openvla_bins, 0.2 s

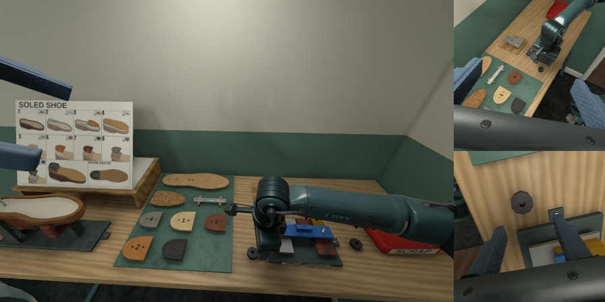R 92 250 475, 1 78 63, 1 -63 78, 58. L -188 -36 178, 72 25 65, 35 68 -64, 110. Base. Camera 531, 0 -84 -54

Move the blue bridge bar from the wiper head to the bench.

151 113 120 148 188 184 134 128 128 128 128 128 128 255 128 128 128
